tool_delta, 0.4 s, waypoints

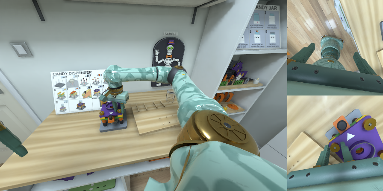R -137 358 417, 0 100 0, -97 0 23, 32. L -280 195 54, 0 100 0, 51 0 86, 110. Base. Head -60 32. Camera 479, 0 53 85, 100 0 0

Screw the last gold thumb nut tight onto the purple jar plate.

R500500500500500464484 L500500499 B500500500
